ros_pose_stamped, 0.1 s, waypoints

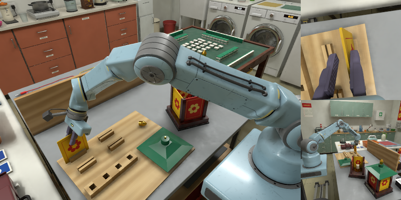R 611 431 121, 0 51 -86, 100 7 4, 20. Base. Camera 32 543 665, 60 -53 -60, -67 -74 -2
pose: {position: {x: 0.6114, y: 0.4310, z: 0.1208}, orientation: {x: -0.654, y: -0.709, z: -0.192, w: 0.179}}
gripper: {position: 0.0200}
base: {forward: 0.0000, left: 0.0000, turn_left: 0.000}

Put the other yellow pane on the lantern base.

pose: {position: {x: 0.6109, y: 0.4311, z: 0.1193}, orientation: {x: -0.655, y: -0.710, z: -0.189, w: 0.177}}
gripper: {position: 0.0000}
base: {forward: 0.0000, left: 0.0003, turn_left: 0.000}
